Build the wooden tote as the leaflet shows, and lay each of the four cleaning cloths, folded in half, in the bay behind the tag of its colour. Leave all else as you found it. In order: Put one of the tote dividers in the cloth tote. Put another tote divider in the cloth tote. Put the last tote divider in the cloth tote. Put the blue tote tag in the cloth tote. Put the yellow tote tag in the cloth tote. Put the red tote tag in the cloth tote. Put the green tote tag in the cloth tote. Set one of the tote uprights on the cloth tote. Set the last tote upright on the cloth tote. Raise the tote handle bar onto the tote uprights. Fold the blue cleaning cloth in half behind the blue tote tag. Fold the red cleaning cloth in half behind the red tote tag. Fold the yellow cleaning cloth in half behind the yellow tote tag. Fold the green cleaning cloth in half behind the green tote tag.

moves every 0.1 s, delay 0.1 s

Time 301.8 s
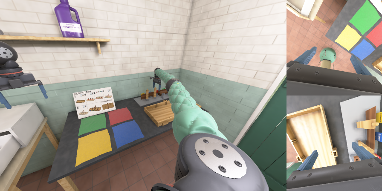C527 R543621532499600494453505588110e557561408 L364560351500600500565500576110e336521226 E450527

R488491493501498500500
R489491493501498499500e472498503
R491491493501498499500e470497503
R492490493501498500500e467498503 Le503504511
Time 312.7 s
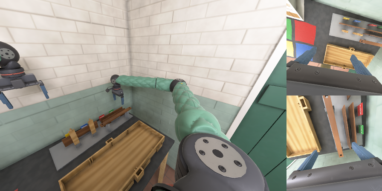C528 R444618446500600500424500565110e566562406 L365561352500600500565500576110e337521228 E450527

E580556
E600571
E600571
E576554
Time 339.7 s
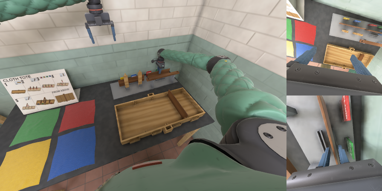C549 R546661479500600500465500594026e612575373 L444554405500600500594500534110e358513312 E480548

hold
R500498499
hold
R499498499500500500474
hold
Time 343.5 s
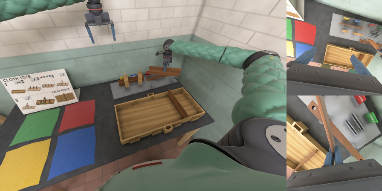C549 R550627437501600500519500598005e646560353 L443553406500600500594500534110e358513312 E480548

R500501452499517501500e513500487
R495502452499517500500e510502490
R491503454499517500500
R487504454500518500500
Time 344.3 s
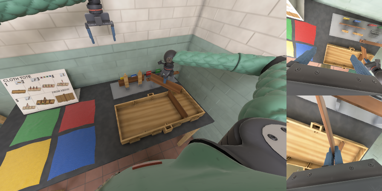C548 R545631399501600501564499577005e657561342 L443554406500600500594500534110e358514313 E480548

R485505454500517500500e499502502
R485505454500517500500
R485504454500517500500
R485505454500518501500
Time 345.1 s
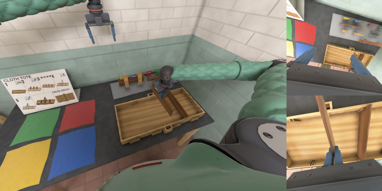C548 R533637364500600500592500538005e656565343 L443553406500600500594500534110e358514313 E480548

R497526491
R499522497
R500514498
R500506499
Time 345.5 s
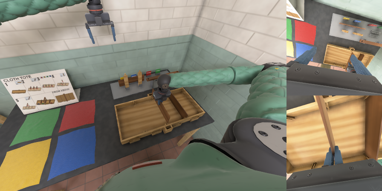C548 R532647359500600500595500532005e655569344 L443554406500600500594500534110e358514313 E480548

R499501498
hold
hold
hold
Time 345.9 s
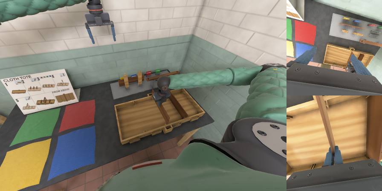C548 R532649359500600500595500532005e654570344 L443554406500600500594500534110e358514313 E480548

hold
hold
R500499500
Re496498504
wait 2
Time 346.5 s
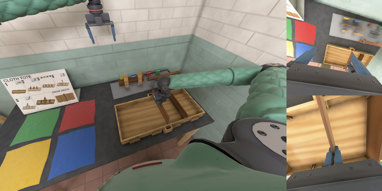C548 R532649360500600500595500532005e654570344 L443554406500600500594500534110e358514313 E480548

hold
hold
R499499498
R499501498
R498502498500501500500
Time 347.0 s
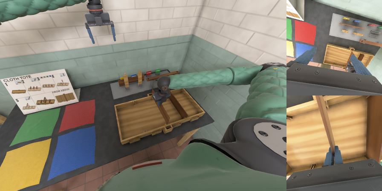C548 R532650360500600500595500532005e654569344 L443554406500600500594500534110e358514313 E480548

R499503499
R499504499
R500505499
R499504498
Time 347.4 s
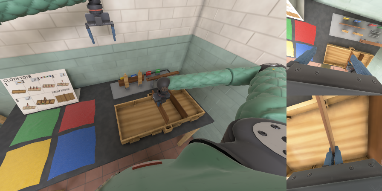C548 R531652360500600500595500532005e654570344 L443554406500600500594500534110e358514313 E480548

R499504498
R499505498
R500505499
R500504499
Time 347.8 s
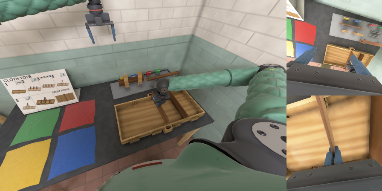C548 R531654359500600500595500532005e653571345 L443554406500600500594500534110e358514313 E480548

R500504499
R499504498
R499504498
R499504499
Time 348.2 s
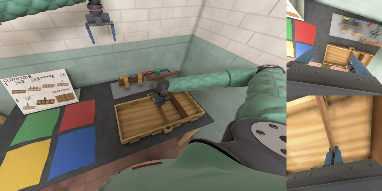C548 R531657359500600500595500532005e653572345 L443554406500600500594500534110e358514313 E480548

R500504499
R500505499
R500505498
R499504499
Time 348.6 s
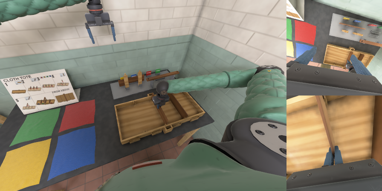C548 R532659359500600500595500532005e653573345 L443554406500600500594500534110e358514313 E480548

R499504499
R499504499
R499504499
R499504499
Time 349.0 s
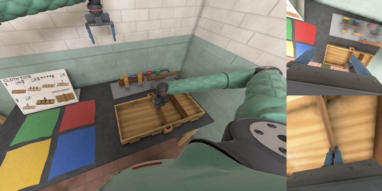C548 R532662359500600500595500532005e652574345 L443554406500600500594500534110e358514313 E480548

R499503498
R500502498
hold
hold
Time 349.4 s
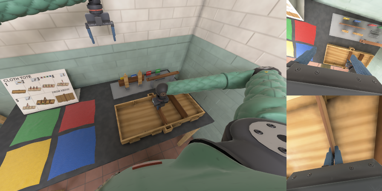C548 R531663360500600500595500532005e652575345 L443554406500600500594500534110e358514313 E480548

R500500498
R500499499500500500521
hold
hold
R499499498
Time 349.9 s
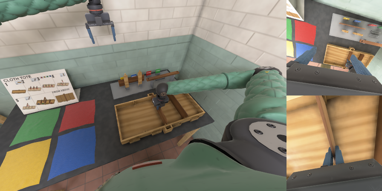C548 R532663360500600500595500532020e652575345 L443554406500600500594500534110e358514313 E480548

hold
hold
hold
hold
R500493499
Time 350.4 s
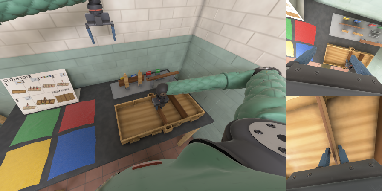C548 R531663360500600500595500532026e652575345 L443553406500600500594500534110e358514313 E480548

R500487499
R499477499
R499470499e501488502
R499460499e501485502
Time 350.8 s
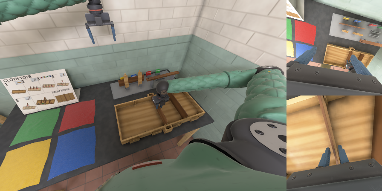C548 R531657360500600500595500532026e653574344 L443554406500600500594500534110e358514313 E480548

R498457500500499499500e501486503
R494461506500495499500e494489508
R488470512500490500500
R483480518500486500500
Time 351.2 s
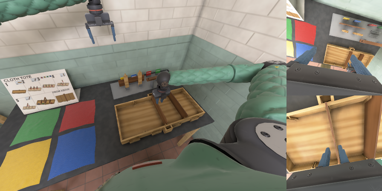C548 R530641362500600500593500536026e654568345 L443554406500600500594500534110e358514313 E480548

R480486523500484500500
R478489526500483500500
R478489525500482500500
R478489525500482500500
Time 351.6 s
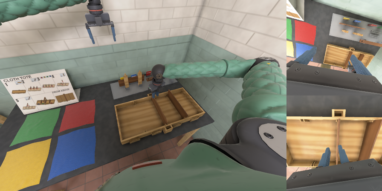C548 R522636371500600500583500556026e647567352 L443554406500600500594500534110e358514313 E480548

R478488524500483500500e473496522
R478489525501483500500e473497521
R478489525501482500500e473498520
R478489525500482500500
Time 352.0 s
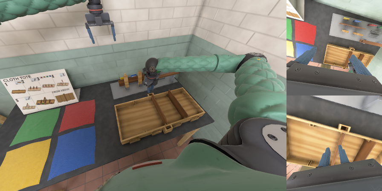C548 R513632383500600500564500577026e636565361 L444554406500600500594500534110e358514313 E480548

R478489525500483500500
R478489525500483500500
R478488525501482500500
R478488525501482500500
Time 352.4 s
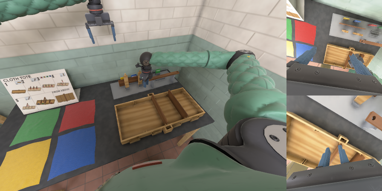C548 R505628393500600499546500589026e629564366 L444554406500600500594500534110e358514313 E480548

R478489524501483500500
R478489525500483500500e472495516
R478489525500482500500
R478488526501482500500
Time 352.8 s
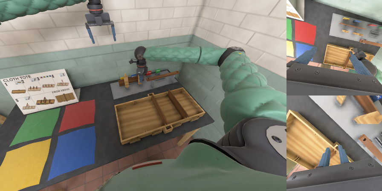C549 R495624405500600499519500598026e617561373 L444554406500600500594500534110e358514313 E480548

R478489526501483500500
R479490528501484500500
R479493531500485500500
R479495537500487500500e464500514
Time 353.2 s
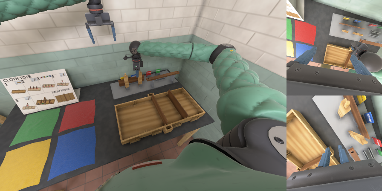C549 R488621415500600500498500600026e610561377 L444554406500600500594500534110e359514312 E480548

R479497540501488500500e464500513
R479498542501488500500e461501513
R479499541501489500500e460502512
R479498542501489500500
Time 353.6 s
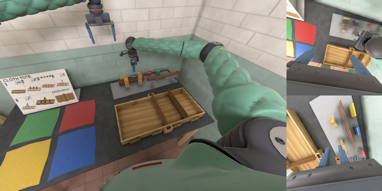C549 R480620432501600499480501598026e598560381 L444554406500600500594500534110e359513312 E480548

R480499540501489500500
R483507534501490500500
R487516525501493500500
R492529515501496500500e474517503
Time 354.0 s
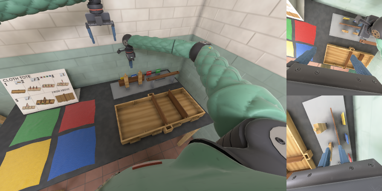C549 R473622448501600500466501594026e585560385 L444554405500600500594500534110e359513312 E480548

R497538506e482519501
R500539499
R500533498
R500523498
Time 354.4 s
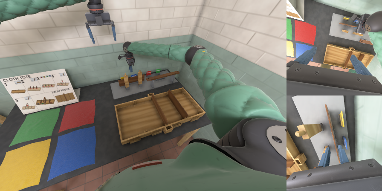C549 R471637451501600500464500593026e580566385 L444553405500600500594500534110e359513312 E480548

R500516498
hold
R499502498
hold
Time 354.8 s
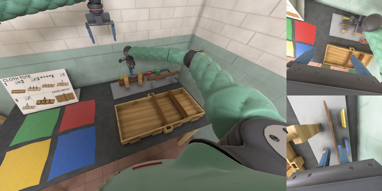C549 R471643451501600500464500593026e579570385 L444553405500600500594500534110e359513312 E480548

hold
R500501499
R500504499
R500509499
R500513499500500501500
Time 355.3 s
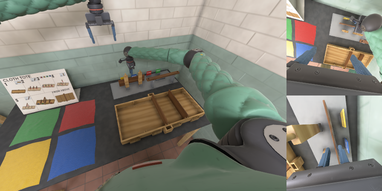C549 R472645451501600500464500593026e579570385 L444553405500600500594500534110e359513312 E480548

R500518499
R500521499e486513500
R499523498
R499522498
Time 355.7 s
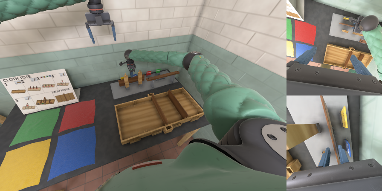C549 R472652451500600500464500593026e578574384 L444553405500600500594500534110e359513312 E480548

R499520498
R500516499
R500511499
R500507498
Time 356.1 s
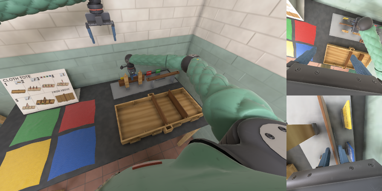C549 R472661451500600500464500593026e577578384 L444554405500600500594500534110e359513312 E480548

hold
hold
R499498499
hold
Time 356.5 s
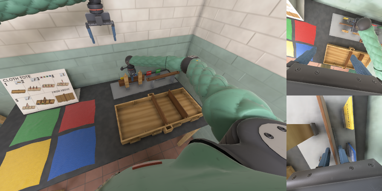C549 R472663451500600500464500593026e577580383 L444553405500600500594500534110e359513312 E480548

R499498499500500500474
hold
hold
hold
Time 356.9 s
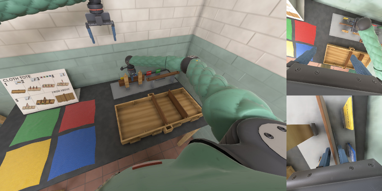C549 R472663451500600500464500593014e577580383 L444554405500600500594500534110e359513312 E480548

hold
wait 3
R500493498
R500486498
R500476499
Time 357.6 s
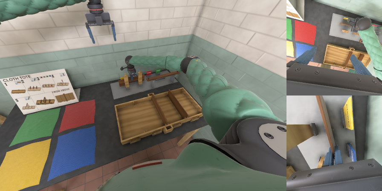C549 R472663451500600500464500593005e577579383 L444554405500600500594500534110e359513312 E480548

R499469499e492489503
R499460499e493484504
R499454498e494482504
R500451499e493484504
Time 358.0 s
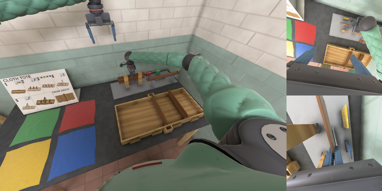C549 R472652451499600500464500593005e579574384 L444554405500600500594500534110e359513312 E480548

R500452499e494482503
R500452498
R501451498
R505453495
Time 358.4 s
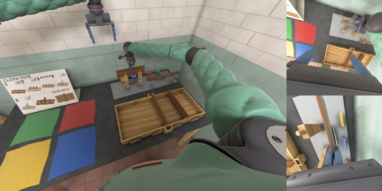C549 R472633451499600500464500593005e581565385 L444554405500600500594500534110e359513312 E480548

R511456492
R518461486
R522467481499501500500e517487497
R521476472499505499500
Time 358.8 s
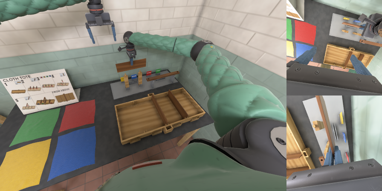C549 R476616448499600500464499593005e587558384 L444554405500600500594500534110e359513312 E480548

R518486465500508499500
R516494459500511500500
R515499456499512500500
R514501453499512500500e519506493
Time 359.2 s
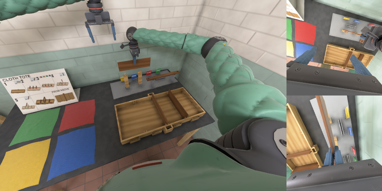C549 R485608433500600501476499597005e602554380 L444553405500600500594500534110e359513312 E480548

R514501454499512500500e518502493
R514501455499512500500
R512503455499513500500
R507504460500514500500
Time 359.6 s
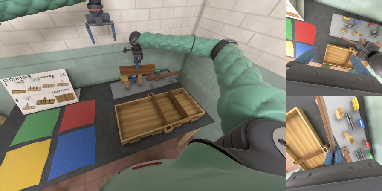C549 R490610417500600500491500600005e610555377 L444554406500600500594500534110e359514312 E480548

R504507464500516499500
R501509467499517499500
R500510468499517500500
R500510468500517500500e502505499
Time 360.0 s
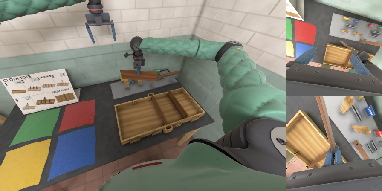C548 R492613403500600500513500599005e615557375 L444553406500600500594500534110e358514313 E480548

R501509468500517500500
R500508468500517500500
R500509468500517500500
R500510468500517500500
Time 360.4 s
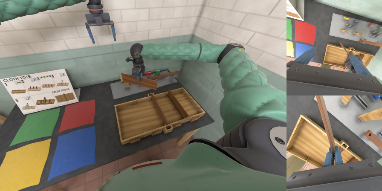C549 R493617391500600500536500593005e618559373 L444553406500600500594500534110e359514313 E480548

R500510469499517500500
R500509469499517500500
R500510468500517500500
R500510468500517500500
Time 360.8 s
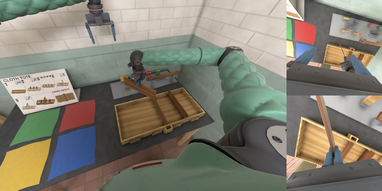C548 R493622378500600500558500581005e618563373 L444553406500600500594500534110e359514313 E480548

R500509468500517500500e496507501
R500509469500516500500
R500510468500517500500
R500510468500517500500
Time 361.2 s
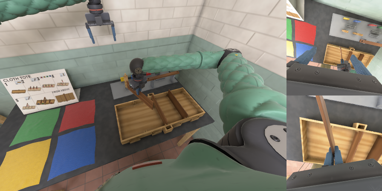C548 R493627366500600500576500565005e618565372 L444553406500600500594500534110e359514313 E480548

R500509469500517500500
R500510469499516500500
R500512470499516500500
R500519476500513500500
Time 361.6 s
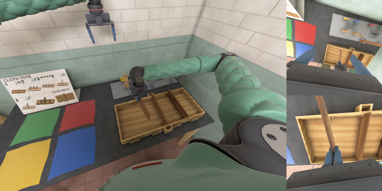C548 R493632352500600500591500542005e616572372 L444553406500600500594500534110e359514313 E480548

R500526482500509500500e495516499
R500529491
R499528496
R499523498
